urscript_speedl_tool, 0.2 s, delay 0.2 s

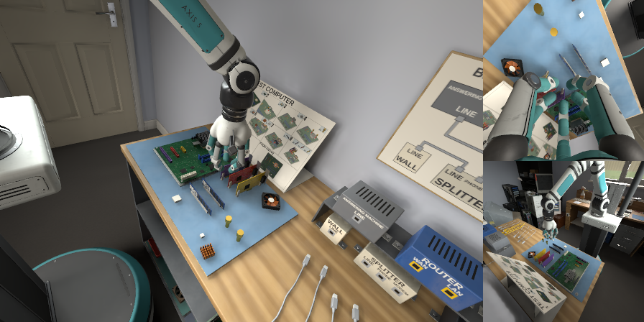R 25 408 490, 0 100 0, -62 0 78, 32, tips 0 -26 147, 20 -6 146, 13 18 146, -14 20 147, -21 -7 147. Base. Camera 581, 11 62 77, 99 -17 0

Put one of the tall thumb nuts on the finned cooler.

speedl(in_tool([0.055, -0.144, 0.188, 0.00, 0.02, 0.01]), a=5)
rq_move(215)
set_thumb([0.000, -0.005, 0.007])
set_index([0.024, -0.005, 0.010])
set_middle([0.015, 0.016, 0.012])
set_ring([-0.007, 0.011, 0.012])
set_little([-0.021, -0.007, 0.012])
set_base([0.000, 0.000, 0.00])
